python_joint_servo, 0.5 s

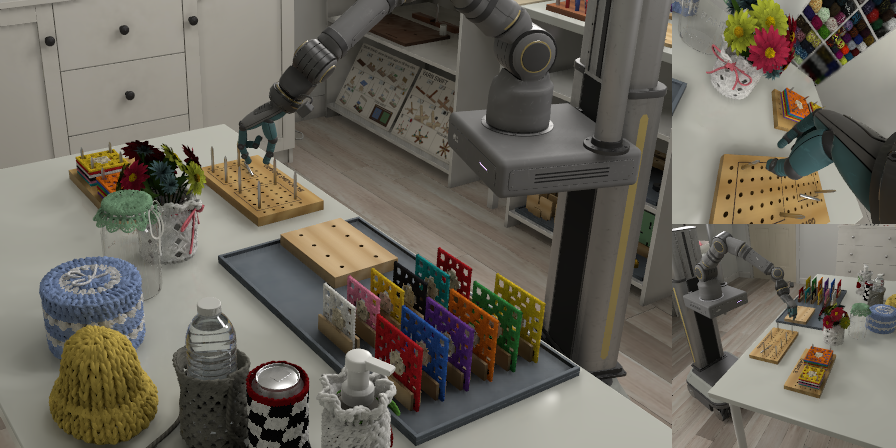R joints 0 41 18 83 -56 35 70, 626 85 124, 0 0 -100, 95 -31 0, 11, tips 12 23 105, 13 56 106, 6 37 62. Torso joints 484. Base. Camera 904 1726 828, -23 -86 -45, -97 25 1
arm.servo_j([0.006, 0.724, 0.321, 1.450, -0.982, 0.606, 1.213])
arm.gripper.move(0.011)
arm.move_thumb(0.012, 0.023, 0.105)
arm.move_index(0.013, 0.056, 0.106)
arm.move_middle(0.006, 0.037, 0.062)
torso.move(0.484)
base.move(0.000, 0.000, 0.000)

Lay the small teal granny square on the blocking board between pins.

arm.servo_j([0.023, 0.695, 0.348, 1.436, -0.942, 0.643, 1.161])
arm.move_thumb(0.012, 0.022, 0.104)
arm.move_index(0.012, 0.056, 0.106)
